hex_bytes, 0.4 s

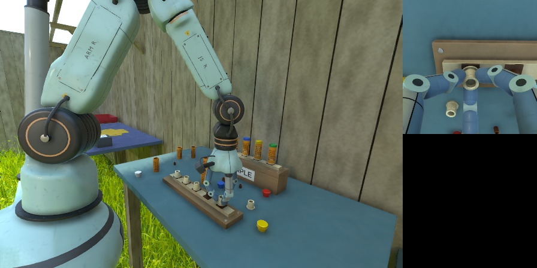R 68 292 470, 0 100 -1, -19 1 98, 12, tips 0 -14 145, 14 8 145, -10 7 145. Base. Camera 346, 1 22 97, 100 -2 0

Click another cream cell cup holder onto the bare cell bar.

8007FF87D800800800E0980080080080281C81180F7F77E4800800800
